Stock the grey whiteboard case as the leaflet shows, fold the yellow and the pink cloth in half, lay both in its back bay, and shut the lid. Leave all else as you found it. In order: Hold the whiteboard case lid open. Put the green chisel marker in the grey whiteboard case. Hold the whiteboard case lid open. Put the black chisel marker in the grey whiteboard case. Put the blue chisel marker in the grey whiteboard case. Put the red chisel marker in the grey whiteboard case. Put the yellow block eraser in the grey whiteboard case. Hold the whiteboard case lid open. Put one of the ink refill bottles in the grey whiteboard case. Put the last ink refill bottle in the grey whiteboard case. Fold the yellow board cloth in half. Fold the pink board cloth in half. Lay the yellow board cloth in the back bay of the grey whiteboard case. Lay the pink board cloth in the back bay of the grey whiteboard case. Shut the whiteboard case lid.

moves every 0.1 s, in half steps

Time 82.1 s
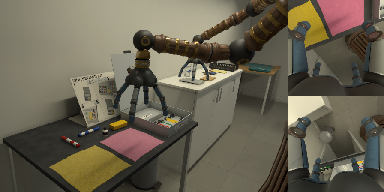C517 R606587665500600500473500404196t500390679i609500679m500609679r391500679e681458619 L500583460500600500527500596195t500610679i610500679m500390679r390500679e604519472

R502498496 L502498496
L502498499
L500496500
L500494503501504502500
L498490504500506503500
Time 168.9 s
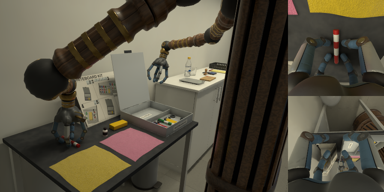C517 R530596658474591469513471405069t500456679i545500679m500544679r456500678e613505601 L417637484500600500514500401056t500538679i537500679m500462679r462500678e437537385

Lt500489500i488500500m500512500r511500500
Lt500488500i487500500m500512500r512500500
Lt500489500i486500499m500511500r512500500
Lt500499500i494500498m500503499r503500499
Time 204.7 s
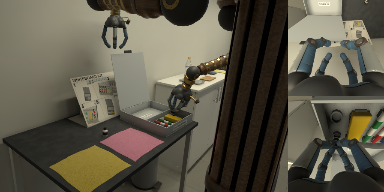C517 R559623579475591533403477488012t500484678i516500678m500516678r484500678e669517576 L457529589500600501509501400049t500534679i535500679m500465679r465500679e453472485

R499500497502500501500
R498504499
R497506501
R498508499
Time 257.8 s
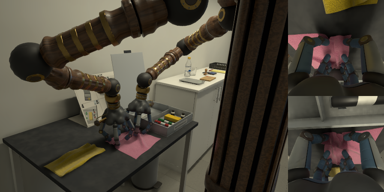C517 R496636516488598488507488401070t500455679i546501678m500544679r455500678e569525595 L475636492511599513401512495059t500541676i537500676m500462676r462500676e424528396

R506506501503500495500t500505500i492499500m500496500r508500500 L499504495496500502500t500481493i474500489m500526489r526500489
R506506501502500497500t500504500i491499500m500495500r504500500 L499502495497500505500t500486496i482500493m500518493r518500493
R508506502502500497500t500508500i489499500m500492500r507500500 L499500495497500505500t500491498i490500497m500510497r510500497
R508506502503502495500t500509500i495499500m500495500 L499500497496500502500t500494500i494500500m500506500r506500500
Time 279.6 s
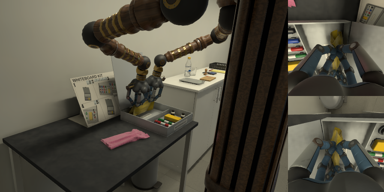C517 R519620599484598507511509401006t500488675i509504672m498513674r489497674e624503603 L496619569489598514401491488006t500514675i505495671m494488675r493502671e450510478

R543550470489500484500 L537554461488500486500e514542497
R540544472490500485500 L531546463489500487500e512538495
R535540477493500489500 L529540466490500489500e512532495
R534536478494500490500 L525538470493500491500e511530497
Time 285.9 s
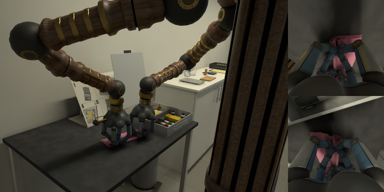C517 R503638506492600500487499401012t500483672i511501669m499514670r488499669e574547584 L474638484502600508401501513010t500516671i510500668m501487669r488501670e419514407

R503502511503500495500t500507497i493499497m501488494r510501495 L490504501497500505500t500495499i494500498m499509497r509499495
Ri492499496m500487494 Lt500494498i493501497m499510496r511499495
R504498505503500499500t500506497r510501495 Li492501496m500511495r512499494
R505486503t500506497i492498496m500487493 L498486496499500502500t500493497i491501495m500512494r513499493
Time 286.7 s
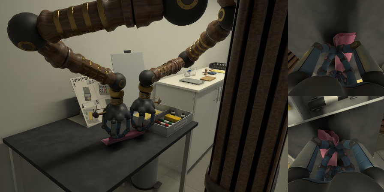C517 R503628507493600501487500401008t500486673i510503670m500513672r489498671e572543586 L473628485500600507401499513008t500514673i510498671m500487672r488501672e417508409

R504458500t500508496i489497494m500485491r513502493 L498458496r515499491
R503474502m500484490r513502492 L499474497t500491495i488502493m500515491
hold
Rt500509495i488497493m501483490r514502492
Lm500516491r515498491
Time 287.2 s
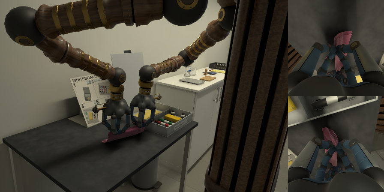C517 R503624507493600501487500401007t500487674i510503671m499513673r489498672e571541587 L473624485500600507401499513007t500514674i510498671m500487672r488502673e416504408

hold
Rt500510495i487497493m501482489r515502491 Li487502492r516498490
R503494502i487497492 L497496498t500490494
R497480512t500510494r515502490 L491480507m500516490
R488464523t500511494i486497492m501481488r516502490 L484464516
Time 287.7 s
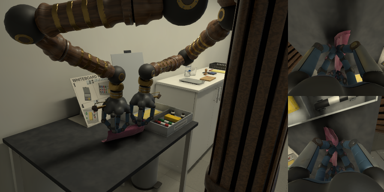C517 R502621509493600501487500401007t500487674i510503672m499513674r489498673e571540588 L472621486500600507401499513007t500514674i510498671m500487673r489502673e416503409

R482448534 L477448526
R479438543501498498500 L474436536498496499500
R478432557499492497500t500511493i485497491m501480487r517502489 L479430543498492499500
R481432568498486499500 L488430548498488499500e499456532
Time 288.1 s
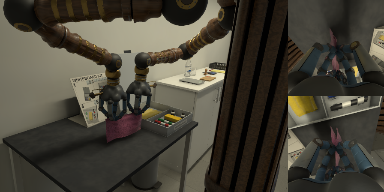C517 R496608518494600501491500400007t500487675i509503672m499513674r489498673e571532593 L468608495501600506400500510007t500514674i510498671m500487673r489502673e415494412

R485432580497482498500 L496432554497480498500
R491434590498478496500m501480487 L506434560497476498500
R503442597499478497500 L517444569497478498500
R513454599501482498500 L523456574498482499500e516490575
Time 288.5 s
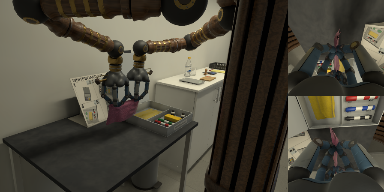C517 R495595537496600498506498400006t500487675i509503672m499513675r489498673e579517600 L470595509502600504400502494007t500514674i510498671m500487673r488502673e416488422

R527470600502488501500 L532470579501488503500e519496578
R537482599502492504500 L539480584502492504500m500517490e524502584
R546492595504498505500 L544490582504496505500e531508588
R550496592507500504500 L546496583506500506500e535510586
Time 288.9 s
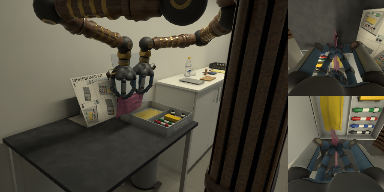C517 R502592557493600499511500401006t500487675i509503672m499513675r489498673e597510605 L478592528499600506401499489007t500514674i510498671m500487673r488502673e422488440

R552498592507500504500 L546500583506500506500r517498489e539510586
R551498591506500506500 L544500582505500508500
R550498592506502506500 L544498582505500508500
R550500592507502504500 L544500582506500506500
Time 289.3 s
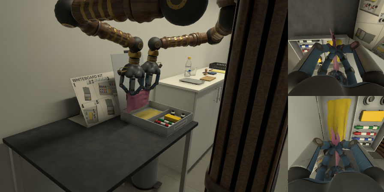C517 R512592577489599502511504401006t500487675i509503672m499513675r489498673e616506604 L488592548494599509401495489007t500514674i510498671m500487673r488502673e431490459

R545504592509500505500 L540506582508498507500e552510573
R537512590508500507500 L531514581508498507500e554508569
R521528582508502510500t500511493 L514528574508500510500
R504544572510502511500 L496544561509500512500
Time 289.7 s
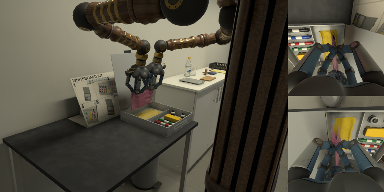C517 R517597595483598507510509401006t500487675i509503672m499513675r489498673e630505601 L494597566488598514401490488007t500514674i510498671m500487673r489502673e443493474

R487554557512502512500 L481556547511500513500
R482562543513502510500 L475562534512500512500
R493562524507500504500 L485566514507500504500e521540512
R510562503501500498500 L500564496501500498500
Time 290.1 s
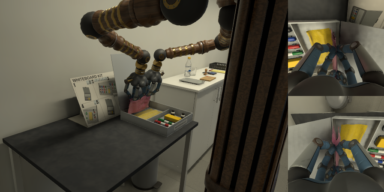C517 R514610602478597511510514401006t500487675i509503672m499513675r489498673e630514599 L491610573484597518402486488007t500514674i510498671m500487673r489502673e449501479

R525558489497500493500 L519560479495500492500
R538556479493500489500 L531556467490500489500
R544552473490502485500 L536552463489500487500
R543548470489502484500 L537552461488500486500e511538497
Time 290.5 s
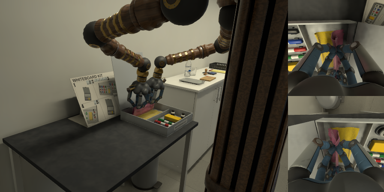C517 R521622597486599505510506401006t500487675i509503672m499513675r489498673e630518597 L498622568492599512401493489007t500514674i510498671m500487673r489502673e451510479

R540542472490500485500 L530546465489500487500
R535538477493500489500 L528538468492500490500
R533534480494500490500e494506499 L525534470493500491500
R532530482495500492500 L525532470493500491500
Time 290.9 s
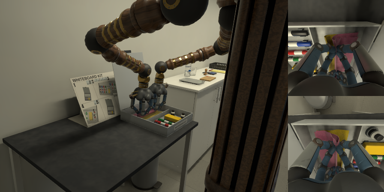C517 R528631591494600499511499401006t500487675i509503672m499513675r489498673e629521597 L505631562500600506401500489007t500514674i510498671m500487673r488502673e453516478

R528526484497500493500 L522528476494500494500
R524524487497500493500m501480488r517502490 L518526478496500495500
R516512493t500510494i487497492m501482489r515502491 L509514485
Rt500509494m501483489r514502491 Lt500490495m500516490r516498490
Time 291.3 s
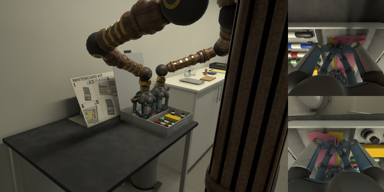C517 R532635588497600496511497401006t500487675i509503672m499513675r489498674e630523596 L508635560502600504401503489007t500514674i510498671m500487673r489502673e454520477

R503496502t500504497i495497497m501490494r507502495 L498498492t500496498i494502497m500509495r509498495
R503496502t500495501i506497503m501502500r495502501 L498496492t500506503i507502504m500496502r495498502
R503494502t500485504i519497506m501515504r483502505 L498494492t500514504i518502507m500485505r484498505
R504490500t500484504i520497507m501517504r481502506 L500490493t500515504i520502507m501484505r482498505
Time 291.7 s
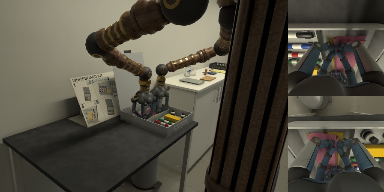C517 R532634589497600497511497401023t500478677i519501676m500520677r481500676e630522596 L508634559502600503401503489024t500523677i520500676m500479677r480500677e454520477

R502474497i515499504 L502472497e497482505
R501454498t500496500i506500501m500506501r494500501 L501448498t500503501i506500502m500495501r494500501e491470507
R505428503i501500500m500501500r499500500 L498420499r499500500e481456500
R514414508t500501500 L496402500t500503500i503500500m500497500r497500500e480448502
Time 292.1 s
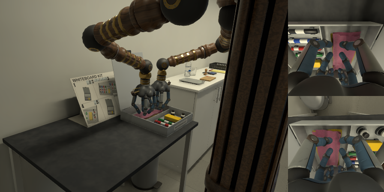C517 R533622590497600497511497401040t500471678i529500679m500529679r471500679e632517597 L508621559502600504401503489038t500529679i529500679m500471679r471500679e451513477

R534420520 L490390506t500506500i505500500m500494500r495500500e482442503
R555436537501500498500 L485390510497500501500r495500500e485440502
R572456552 L479390516e490442506
R579472559501500498500 L474392520497500501500e492444505
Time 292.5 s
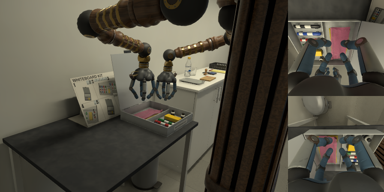C517 R546610599498600498511498401039t500471679i529500679m500529679r471500679e643505596 L504597562502600503401502489050t500535679i534500679m500465679r466500679e446500477

R583480561 L473394519496500502500e495442504
R582480558501500498500 L471394518e499446506
R580478557 L469394521497500501500e500448504
R578478556502500497500 L466396522497500501500e503446507
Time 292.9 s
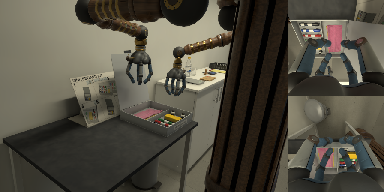C517 R563606613499600498511499401039t500471679i529500679m500529679r471500679e657498591 L497574567501600501401501489050t500535679i534500679m500465679r466500679e444487477

R577480555 L465398523e508448510
R570480551503500499500 L463398527499500502500e512450512
R554486539 L460402528e513458513
R535490523 L458404531e517460515
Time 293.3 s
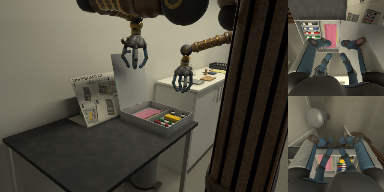C517 R577603623499600499511499401039t500471679i529500679m500529679r471500679e666492585 L489553574500600500401500489050t500535679i534500679m500465679r466500679e445475477

R515494509 L455406533e520462517
R503496502501500498500 L451406536e525460520
L444416539e531466526
L438426545e539472532
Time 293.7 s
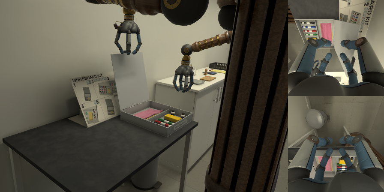C517 R578603624500600500511500401039t500471679i529500679m500529679r471500679e667491585 L477534583500600500401500489050t500535679i534500679m500465679r466500679e449467480

L432448552e549488543
L432470552e555502549
R502498497 L443492541e551510544
L461502526501500503500e544508535
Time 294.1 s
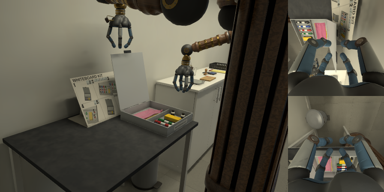C517 R578603624500600500511500401039t500471679i529500679m500529679r471500679e667491585 L464528594501600499401501489050t500535679i534500679m500465679r466500679e459465488

L480504509e527508521
L496500500
hold
hold
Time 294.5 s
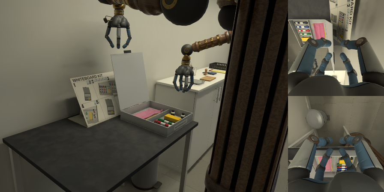C517 R578603624500600500511500401039t500471679i529500679m500529679r471500679e667491585 L462528595500600500401500489050t500535679i534500679m500465679r466500679e461465490

hold
hold
R499498497 L500498496
L500498493
R499496495
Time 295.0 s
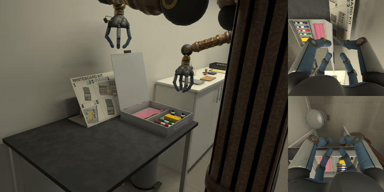C517 R578603624500600500511500401039t500471679i529500679m500529679r471500679e667491585 L462528595500600500401500489050t500535679i534500679m500465679r466500679e460465489

hold
hold
R501498498 L502502497
L507520492
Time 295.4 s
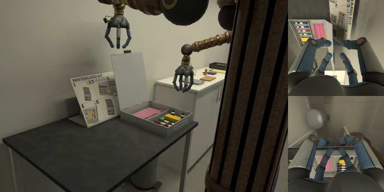C517 R578603624500600500511500401039t500471679i529500679m500529679r471500679e667491585 L462529594500600500401500489050t500535679i534500679m500465679r466500679e460465489

L510540487
L515558483
L522562478
L544540461e477512484
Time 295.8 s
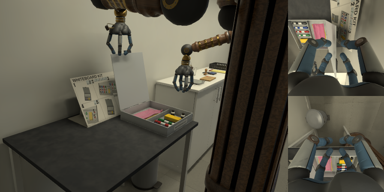C517 R578603624500600500511500401039t500471679i529500679m500529679r471500679e667491585 L465540592500600500401500489050t500535679i534500679m500465679r466500679e456472487

L567508442
L583492431502500501500
L589490425503500502500e471486471
L589498425506500506500e478482475
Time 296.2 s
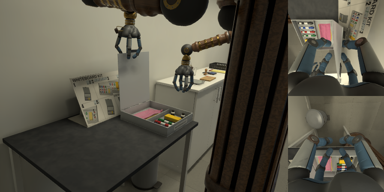C517 R578602623500600500511500401039t500471679i529500679m500529679r471500679e667491585 L482541579498600502401498489050t500535679i534500679m500465679r465500679e447468479

L591506426507500511500e487482483
L591516426511500513500e495486492
L588522427512500514500e503484499
L587530428513500517500e511488509
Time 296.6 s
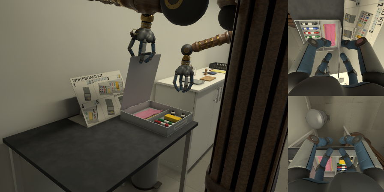C517 R578603624500600500511500401039t500471679i529500679m500529679r471500679e667491585 L501545564487599511401488488050t500535679i534500679m500465679r465500679e445464475

L586536430513500517500e523492523
L583546431513500517500e533500534
L579554433514500520500e543508544
L575562437514500520500e554518553
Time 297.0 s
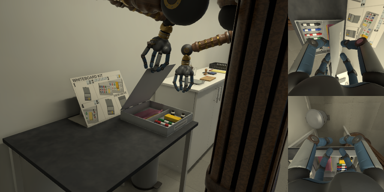C517 R578603624500600500511500401039t500471679i529500679m500529679r471500679e666491585 L518555550473594522404476486051t500535679i535500679m500465679r465500679e451463481

L571566440515502518500e561528557
L567574442515500518500e574538563
L565580446513500517500
L560586450511500516500
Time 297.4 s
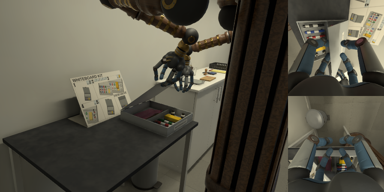C517 R578603624500600500511500401039t500471679i529500679m500529679r471500679e666491585 L533571538460586532408464483051t500535679i535500679m500465679r465500679e467471494

L553588455511500513500i500501499
Re496502502 L547594460509500512500m499501500e583574545
L540596463507500511500e583574536
L537594466507500509500e574576525
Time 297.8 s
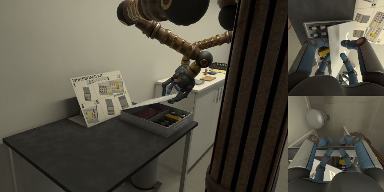C517 R578603624500600500511500401039t500471679i529500679m500529679r471500679e666491585 L543592530452579538412457480051t500535679i535500679m500465679r465500679e485487504

L532590470506500506500e561574515
L527582474
L522572478502502501500
L517562482i499500500m500501499
